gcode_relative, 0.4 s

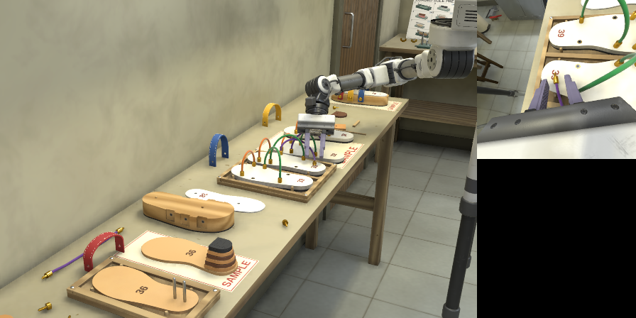R 564 195 60, -21 66 -72, 95 30 0, 32. Base. Camera 74 1677 659, 42 -83 -37, -89 -45 0

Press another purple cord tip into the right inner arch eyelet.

G91 G1 X-2.8 Y1.2 Z-8.9 A-1.1 B0.0 C0.3 S23.6
